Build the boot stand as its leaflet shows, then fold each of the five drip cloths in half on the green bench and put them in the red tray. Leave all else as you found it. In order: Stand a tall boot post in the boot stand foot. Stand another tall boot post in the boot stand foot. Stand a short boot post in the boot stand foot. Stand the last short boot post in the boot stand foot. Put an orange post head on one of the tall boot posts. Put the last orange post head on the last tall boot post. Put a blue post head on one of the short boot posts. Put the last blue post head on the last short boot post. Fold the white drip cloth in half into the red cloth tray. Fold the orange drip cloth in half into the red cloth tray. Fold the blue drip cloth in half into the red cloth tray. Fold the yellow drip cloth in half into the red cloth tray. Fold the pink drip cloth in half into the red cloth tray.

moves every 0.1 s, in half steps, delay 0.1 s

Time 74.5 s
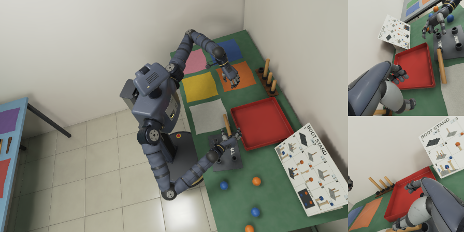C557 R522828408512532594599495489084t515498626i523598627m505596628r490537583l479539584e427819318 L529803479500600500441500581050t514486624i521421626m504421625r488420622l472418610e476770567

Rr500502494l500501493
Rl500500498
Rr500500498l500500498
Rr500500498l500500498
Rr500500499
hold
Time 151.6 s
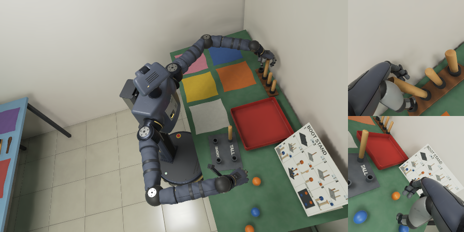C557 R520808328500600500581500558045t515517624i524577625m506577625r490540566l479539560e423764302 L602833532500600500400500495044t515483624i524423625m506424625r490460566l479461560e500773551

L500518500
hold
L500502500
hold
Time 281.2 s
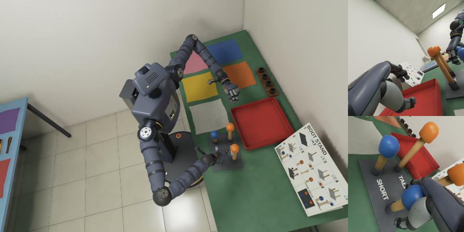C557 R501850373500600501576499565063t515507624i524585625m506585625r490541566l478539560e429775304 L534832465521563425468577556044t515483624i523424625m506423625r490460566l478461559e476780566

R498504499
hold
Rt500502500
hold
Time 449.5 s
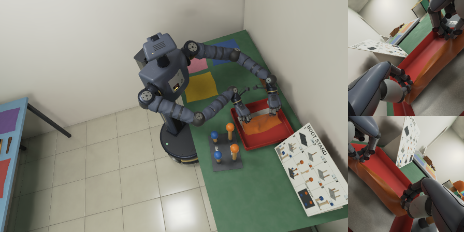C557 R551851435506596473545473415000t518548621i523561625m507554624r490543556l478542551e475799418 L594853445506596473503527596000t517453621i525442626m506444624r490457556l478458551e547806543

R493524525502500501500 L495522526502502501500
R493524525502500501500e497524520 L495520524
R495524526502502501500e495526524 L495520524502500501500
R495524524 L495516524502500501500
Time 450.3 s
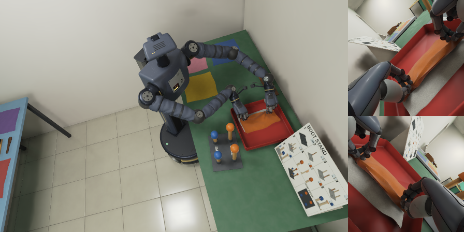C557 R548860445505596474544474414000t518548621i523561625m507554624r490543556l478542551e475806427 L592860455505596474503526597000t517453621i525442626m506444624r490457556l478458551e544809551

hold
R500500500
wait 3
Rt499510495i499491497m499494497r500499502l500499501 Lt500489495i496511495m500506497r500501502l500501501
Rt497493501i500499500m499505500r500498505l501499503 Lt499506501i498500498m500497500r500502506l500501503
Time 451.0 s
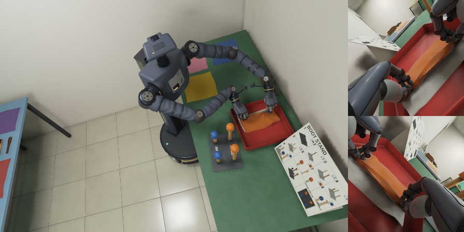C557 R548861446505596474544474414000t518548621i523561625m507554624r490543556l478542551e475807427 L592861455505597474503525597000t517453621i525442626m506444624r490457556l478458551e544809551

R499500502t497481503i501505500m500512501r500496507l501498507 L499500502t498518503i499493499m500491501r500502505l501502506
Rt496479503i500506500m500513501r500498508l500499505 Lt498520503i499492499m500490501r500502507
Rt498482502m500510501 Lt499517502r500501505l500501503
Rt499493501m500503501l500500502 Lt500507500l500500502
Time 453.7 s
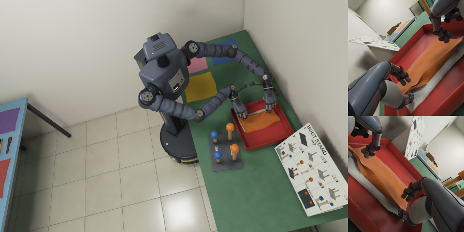C557 R548860449505597475544475414024t515527624i523567625m506566625r490540566l479539560e475807429 L591860458505597474503525597025t515473624i524433625m506433625r490460566l478460559e544808555

R499502504508500501500 L499502504510500502500
R498502506514500503500 L498500506514500503500
R496502509519500505500 L497502507518500503500
R494502515522500504500 L496502516522498504500
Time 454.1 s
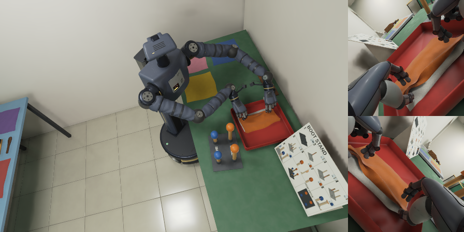C557 R547860450504598480544481412024t515527624i523567625m506566625r490540566l479539560e474808428 L591860459504598481503519598025t515473624i524433625m506433625r490460566l478460559e545807554

R492500521522500504500 L495498524521498506500
R494484521516500504500 L495484526516498504500
R496468518509498504500e505484491 L494468521510496502500
R497456507504496501500e509468482 L496456516504494501500e507470522
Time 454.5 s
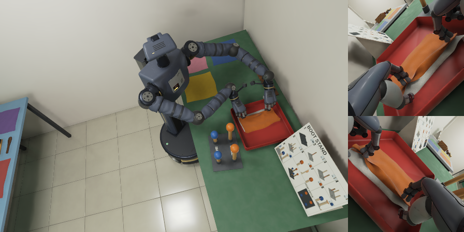C557 R546860454501600495544495410024t515527624i523567625m506566625r490540566l479539560e473809426 L590860464501600495502505600025t515473624i524433625m506433625r490460566l478460559e546803554

R496452499500494500500e510460474 L496452509502492501500
R495452492500492500500e505464470 L494450504500492500500
R492454488500492500500e502464467 L488454504500490500500
R487456484500488500500e498460459 L484456503500488500500
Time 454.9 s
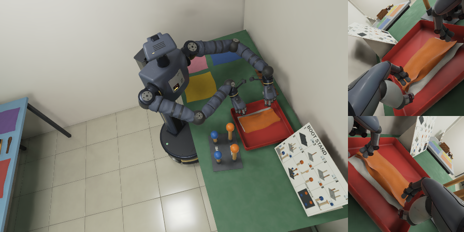C557 R545850455501600497548497412024t515527624i523567625m506566625r490540566l479539560e475801421 L589850466501600497496503600025t515473624i524433625m506433625r490460566l478460559e547797558

R482462480500486500500e492468454 L476462502499486502500
R479466475500484500500e484478451 L470466499499484502500
R478470473500482500500e480484450 L468470499500482500500
R476472472500482500500e478486451 L465472497500482500500
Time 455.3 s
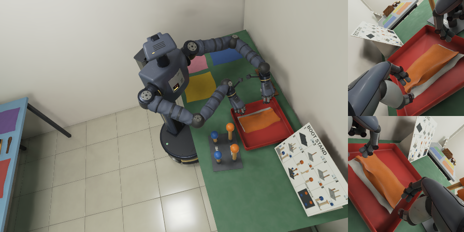C557 R542842451502600497557496418024t515527624i523567625m506566625r490540566l479539560e474795412 L584842467501600497486503599025t515473624i524433625m506433625r490460566l478460559e547793563

R476476474502482501500e477484453 L464474499500482500500
R481478476502484501500e479486460 L468476499500484500500
R484480479500488500500 L473482498500488500500
R489486485499490502500 L481486499500490500500
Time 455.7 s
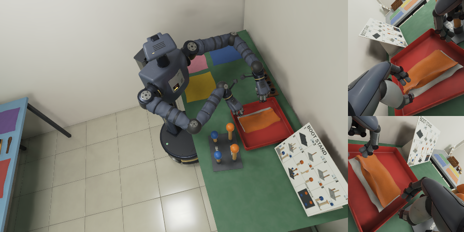C557 R537836445502600497567497426024t515527624i523567625m506566625r490540566l479539560e469792402 L577836466502600497473504596025t515473624i524433625m506433625r490460566l478460559e546791567

R491490490 L487490500
R496494494500496500500 L494494500500496500500
hold
L498500499
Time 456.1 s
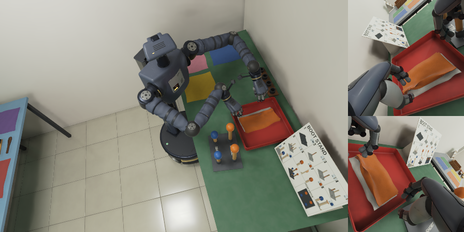C557 R535834442502600497571497429024t515527624i523567625m506566625r490540566l479539560e466790398 L574834466502600497468504595025t515473624i524433625m506433625r490460566l478460559e546790568

hold
hold
B500500504
B500500512
B500500521
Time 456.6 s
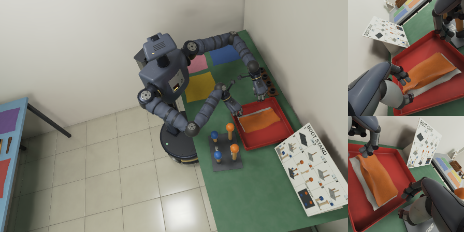C557 R536834443502600497571497430024t515527624i523567625m506566625r490540566l479539560e467790398 L574834466502600497467504594025t515473624i524433625m506433625r490460566l478460559e546790568

R500500504 L501500503 B500500530
L500500504 B500500538
B500500546
L499498502 B500500553
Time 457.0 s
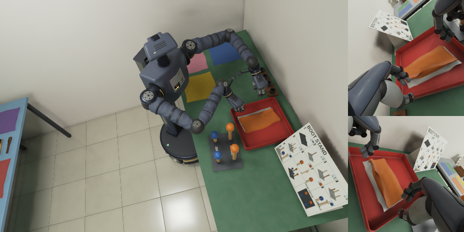C557 R540834452502600497577497436024t515527624i523567625m506566625r490540566l479539560e475790402 L577834479503600497460504591025t515473624i524433625m506433625r490460566l478460559e540790578

B500500560
B500500566
R501500503 L499500502 B500500571
B500500575
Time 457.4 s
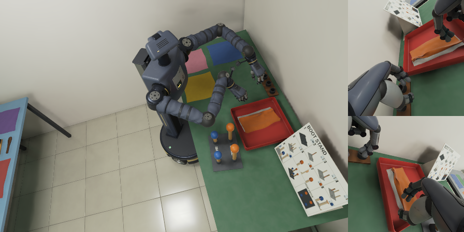C557 R547834473503600498587497450024t515527624i523567625m506566625r490540566l479539560e492790413 L578834506503600498444504583025t515473624i524433625m506433625r490460566l478460559e525790597

L499500502 B500500579
B500500582
B500500583
B500500584
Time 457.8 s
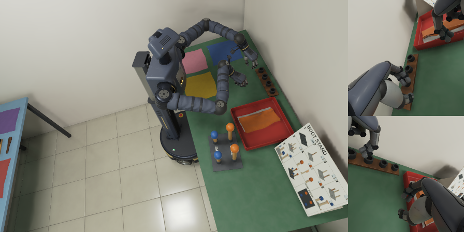C557 R550834503503600498596497471024t515527624i523567625m506566625r490540566l479539560e511790431 L573834542503600498427504568025t515473624i524433625m506433625r490460566l478460559e500790618

B500500584
B500500583
B500500580
B500500577
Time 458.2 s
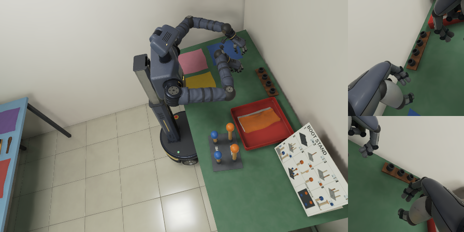C557 R546834534503600499600497496024t515527624i523567625m506566625r490540566l479539560e525791455 L558834578504600499412504548025t515473624i524433625m506433625r490460566l478460559e469790633

B500500573
B500500569
B500500563
B500500556
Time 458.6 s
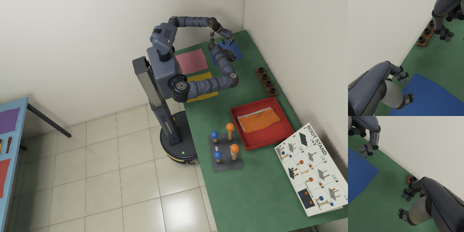C557 R538834558503600500599497515024t515527624i523567625m506566625r490540566l479539560e533790478 L541834603504600500405504530025t515473624i524433625m506433625r490460566l478460559e439790640

B500500549
B500500542
R501500496 L501500496 B500500535
B500500526
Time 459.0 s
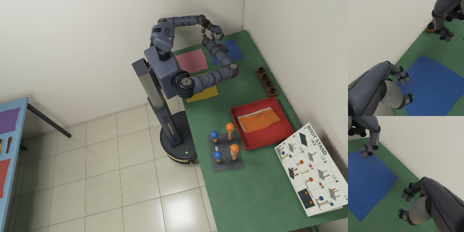C557 R527834575504600500595497531024t515527624i523567625m506566625r490540566l479539560e535790495 L523834620504600501401504514025t515473624i524433625m506433625r490460566l478460559e418790641

B500500517
R501500496 L503498497 B500500508
hold
hold
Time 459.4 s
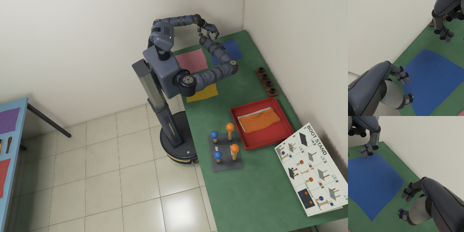C557 R522834582504600501592497538024t515527624i523567625m506566625r490540566l479539560e536791501 L515834627504600501400504507025t515473624i524433625m506433625r490460566l478460559e410790640

hold
hold
R505504504t500498500i500502500m500503500 L505504504t500502500i500498500m500498500
R512512509t500491500i500508500m500509500 L510508508t500508500i500492500m500492500
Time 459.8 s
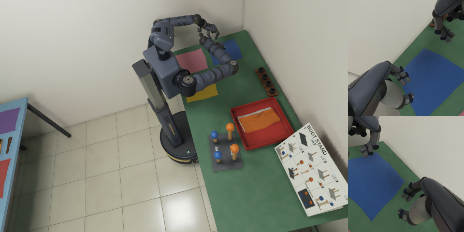C557 R522834582503600501592497538024t515527624i523567625m506566625r490540566l479539560e536791501 L515834627504600501400504507025t515473624i524433625m506433625r490460566l478460559e410790640

R517518513499500502500t500492500 L517516513499500502500
R521524517 L523520517
R528530521501502503500 L530524522499498502500
R535536526501502503500 L532528527500498504500
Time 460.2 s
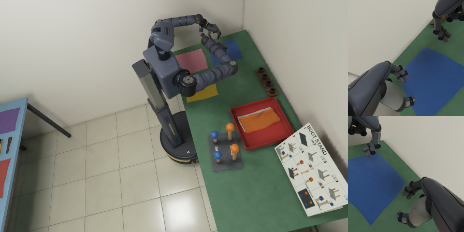C557 R525837584503600500593498538040t515520624i523574625m506575625r490540566l479539560e535792502 L518837629503600500400503507040t515480624i524426625m506426625r490460566l478460559e414792640

R540540530501500503500 L537532531
R541544533499500504500 L541536533499498502500
R541548533 L539538532499498502500
R538550529501502503500e485512518 L536540529499498502500
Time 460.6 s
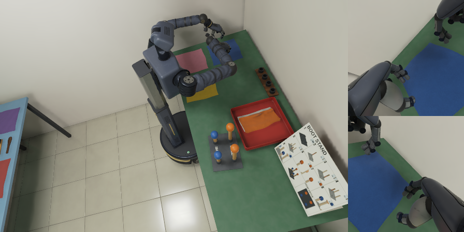C557 R533846591500600500593500537041t515519624i523575625m506575625r490540566l479539560e533795504 L526843636500600500400500505041t515481624i524425625m506425625r490460566l478460559e422795638

R530554522 L529540524501498503500
R520556516 L520540514
R510554508500500500500 L511534506
R504546501500500500500 L503528503
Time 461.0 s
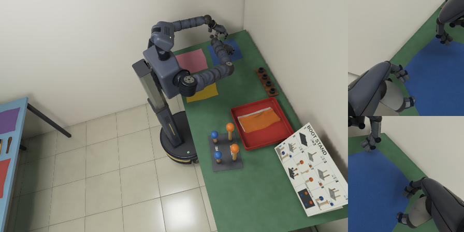C557 R539856596498600500593502536041t515519624i523575625m506575625r490540566l479539560e529799507 L532851641498600500400498504041t515481624i524425625m506425625r490460566l478460559e430799635

R498536499 L499522502500500500500
R498526499 L498516499
R501516498 L501508498
R500510500
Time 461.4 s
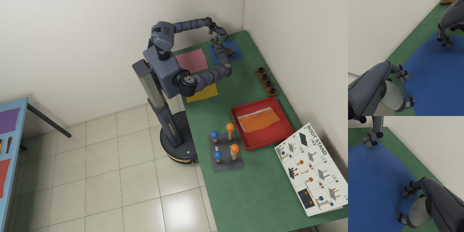C557 R540866596498600499593502536041t515519624i523575625m506575625r490540566l479539560e527803508 L533857641498600500400498505041t515481624i524425625m506425625r490460566l478460559e431801634

R500508500 L500500500
R500510500
hold
Ri501501501
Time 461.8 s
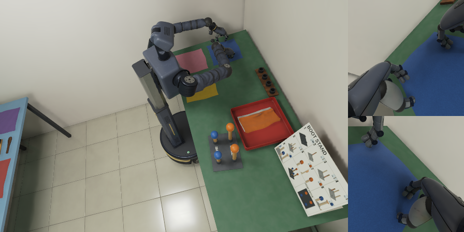C557 R540867596499600500593501536040t515519624i523574625m506574625r490540566l479539560e526804508 L533858641498600500400498505041t515481624i524425625m506425625r490460566l478460559e431801634

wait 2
Ri501502501
R498510499 L499500502
Rm501502501 L500502504
Ri501503500
hold
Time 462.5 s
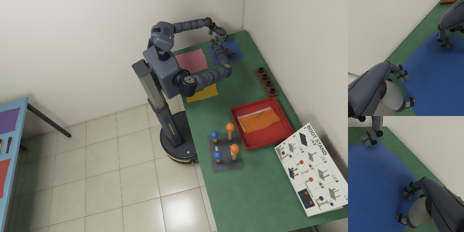C557 R540867596499600500593500536040t515519624i523574626m506574625r490540566l479539560e526804508 L533857641498600500400498505041t515481624i524425625m506425625r490460566l478460559e431801634

hold
Rt500505500i500496500m500496500
hold
Ri500495500m500495500
Rt500505500i500495500m500495500
Rt500505500i500495500m500495500
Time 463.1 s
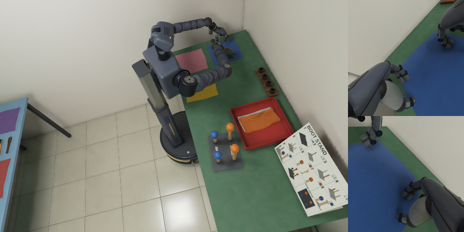C557 R541867596499600500593501536038t515520625i524572625m507573625r490540566l479539560e526804508 L533858641498600500400498505041t515481624i524425625m506425625r490460566l478460559e431801634

Rt500505500i500494500m500495500
R496510499t500506500i500498500m500494500
Rt500506500m500494500
Rt500506499m500494499
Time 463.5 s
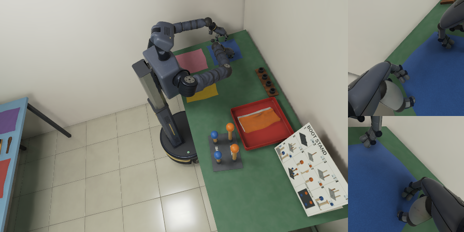C557 R541867596499600500593500536032t515523625i524571626m507569626r490540566l479539560e526804508 L533858641498600500400498505041t515481624i524425625m506425625r490460566l478460559e431801634

R496510499t500507499m500494499
Rt500507499m500494500
hold
Rt500503500m500496500
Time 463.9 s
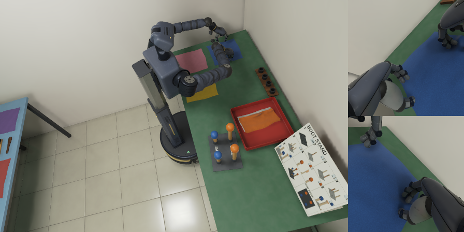C557 R541867596499600500593501536024t515528624i523572626m507562625r490540566l479539560e526804508 L533858641498600500400498505041t515481624i524425625m506425625r490460566l478460559e431801634

Rt500503500m500494499 L500500500
Rt500503500
Rt500504500m500495500
Rm499494500
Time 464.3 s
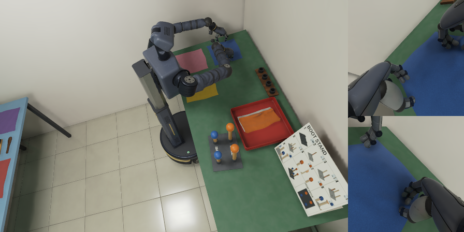C557 R541867596499600500593500536016t515533624i523572626m507558625r490540566l479539560e526804508 L533858641498600500400498505041t515481624i524425625m506425625r490460566l478460559e431801634

Rt500504500m499499499
R494512498t500504500m499499499
Rt500504500
R497510497t500505500m500499500
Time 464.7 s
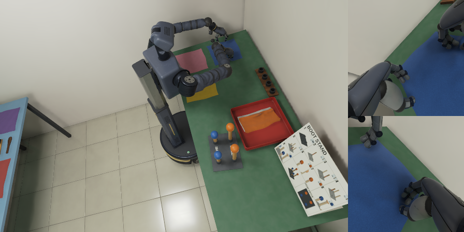C557 R541867597499600500593500536013t515536625i523570626m506558626r490540566l479539560e526804508 L533858641498600500400498505041t515481624i524425625m506425625r490460566l478460559e431801634

Rt500505500
Rt500506499
Rt500508497i500494499m500495498r500500499
R499510497t501519492i499489497m499489495r500500497l500501498
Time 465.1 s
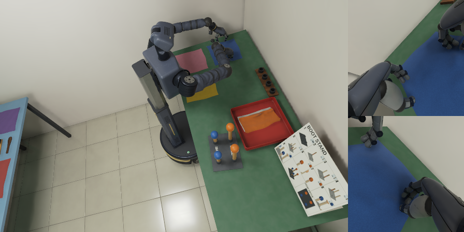C557 R540867596499600500593501536011t515538625i524570626m506559626r490540566l479539560e526804508 L533858641498600500400498504041t515481624i524425625m506425625r490460566l478460559e431801634

Rt503527487i498485496m499484493l501500497
Rt503526487i498486496m499484493r500500497l501501497
R497508497t503522489m499485493r500500497l501501497
Rr500500497
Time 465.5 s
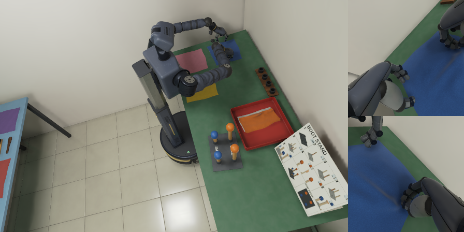C557 R541867596499600500593501536000t518551621i522559623m507557626r490540563l479539557e526804508 L533858641498600500400498505041t515481624i524425625m506425625r490460566l478460559e431801634

Rm499484492r500500497l500500498
Rt501516491r500500497l500500498
Rl500500498
Rr500501497l500501498
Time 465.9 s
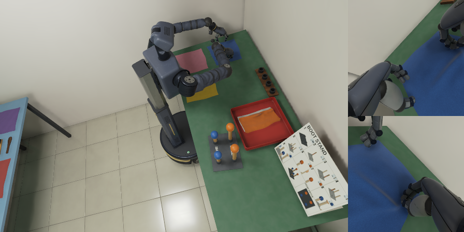C557 R541867596499600500593501536000t519552620i523561624m508556625r490540560l479540554e526804508 L533858641498600500400498505041t515481624i524425625m506425625r490460566l478460559e431801634

R496510500i499491497l500501498
R495508502
R496504500r500501499l500501499
R496498500t499517491l500501499
R496490500r500501499
